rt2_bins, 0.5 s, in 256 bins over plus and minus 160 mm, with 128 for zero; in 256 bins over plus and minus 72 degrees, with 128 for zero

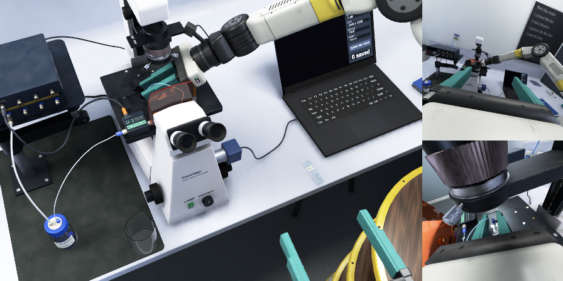R 891 -102 1009, 73 50 -46, 57 -82 0, 22. L 427 216 1212, 60 -79 -9, -80 -61 4, 110. Camera 492 512 1791, 21 -55 -81, -93 -36 0

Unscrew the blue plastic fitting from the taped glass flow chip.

0 128 128 128 128 128 128 243 128 128 128 128 128 128 0
